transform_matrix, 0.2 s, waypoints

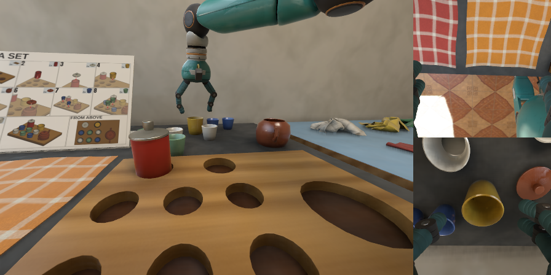R 681 -21 900, 24 3 -97, -11 99 0, 81, tips 0 -49 145, 12 48 147, -12 48 147. L 300 367 1068, 0 0 -100, 0 -100 0, 126, tips 0 75 145, 12 -74 147, -12 -74 147. Base. Head -6 17. Camera 187 -9 942, 95 -10 -29, -10 -100 0
right matrix: -0.965 -0.106 0.241 0.681 -0.102 0.994 0.030 -0.021 -0.243 0.004 -0.970 0.900; gripper: 0.081; thumb: 0.000 -0.049 0.145; index: 0.012 0.048 0.147; middle: -0.012 0.048 0.147
left matrix: 1.000 0.001 0.002 0.300 0.001 -1.000 0.002 0.367 0.002 -0.002 -1.000 1.068; gripper: 0.126; thumb: 0.000 0.075 0.145; index: 0.012 -0.074 0.147; middle: -0.012 -0.074 0.147
base: 0.000 0.000 0.000
head: -0.100 0.299

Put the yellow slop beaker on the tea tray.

right matrix: -0.963 -0.105 0.250 0.691 -0.101 0.994 0.029 -0.021 -0.251 0.003 -0.968 0.880; index: 0.012 0.049 0.146
head: -0.100 0.300
